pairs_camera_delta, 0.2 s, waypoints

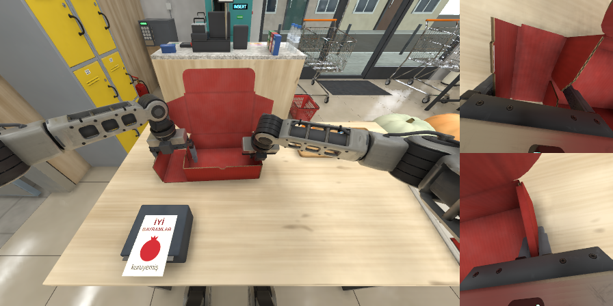R 93 8 582, -2 31 95, 100 -3 3, 9. L -184 26 554, 9 70 71, 99 -10 -2, 110. Base. Head 0 45. Camera 439, 0 -71 -71

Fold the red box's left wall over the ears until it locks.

R: position x=+1 y=+1 z=+2 rotation rx=+0.6 ry=+0.1 rz=+0.0 grip=-9 | L: position x=+6 y=+5 z=+6 rotation rx=+0.1 ry=-0.2 rz=+0.1 grip=+1 | base forward=+0 left=+0 turn_left=+0.0
